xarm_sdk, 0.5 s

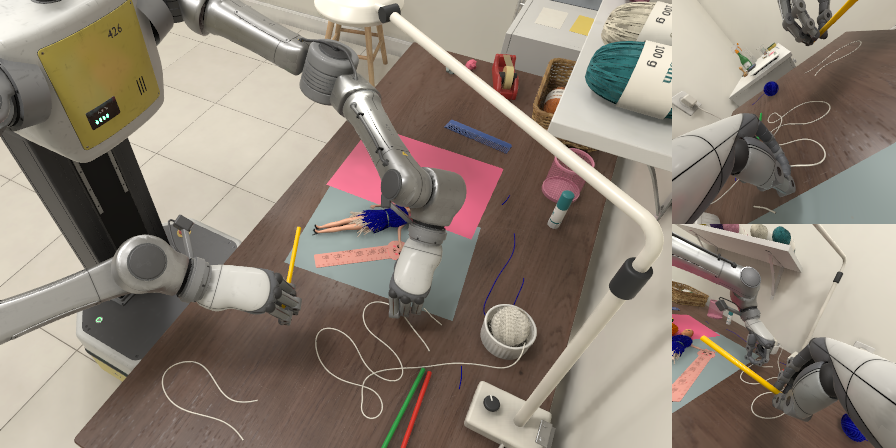R 620 -186 127, 24 34 -91, 92 23 33, 3, tips 17 41 134, 24 60 135, 6 60 135, -11 56 132. L 774 -41 26, 1 -5 -100, -16 99 -5, 0, tips 19 -46 122, 20 -56 122, 7 -48 68, -11 -47 60. Camera 904 -530 833, -31 58 -76, 88 48 0
right.set_servo_cartesian([619.6, -186.3, 127.5, 160.1, -15.0, 109.7])
right.set_gripper_position(24)
right.move_thumb(17.0, 41.1, 134.1)
right.move_index(24.3, 60.1, 135.0)
right.move_middle(6.2, 60.3, 134.9)
right.move_ring(-11.4, 55.6, 131.7)
left.set_servo_cartesian([774.0, -41.4, 26.1, -177.0, -0.1, -170.5])
left.set_gripper_position(0)
left.move_thumb(19.0, -46.4, 121.5)
left.move_index(19.8, -56.0, 122.1)
left.move_middle(7.2, -48.3, 67.6)
left.move_ring(-10.7, -47.0, 60.0)

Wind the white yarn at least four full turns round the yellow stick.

right.set_servo_cartesian([619.6, -186.2, 127.5, 160.1, -15.1, 109.7])
right.set_gripper_position(0)
right.move_thumb(12.0, 55.1, 129.1)
right.move_index(23.7, 51.6, 132.2)
right.move_middle(6.2, 54.8, 132.4)
left.set_servo_cartesian([775.5, -41.6, 25.7, -177.0, -0.1, -170.5])
left.move_thumb(22.0, -69.1, 109.3)
left.move_index(24.6, -35.4, 108.2)
left.move_middle(7.2, -48.3, 68.0)
left.move_ring(-10.7, -46.4, 60.1)
